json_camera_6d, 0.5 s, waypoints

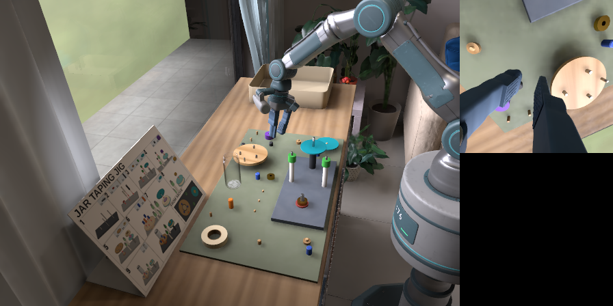R 167 -75 1438, -8 88 47, -85 20 -50, 24. Base. Camera 856, -8 -82 -57
{"arm": {"position": [0.167, -0.075, 1.438], "rotation": [0.528, 0.438, -0.727, -0.846, 0.196, -0.496], "gripper": 0.024}, "base": [0.000, 0.000, 0.000]}

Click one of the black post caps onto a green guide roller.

{"arm": {"position": [0.152, -0.056, 1.494], "rotation": [0.524, 0.451, -0.722, -0.848, 0.196, -0.493], "gripper": 0.024}, "base": [0.000, 0.000, 0.001]}
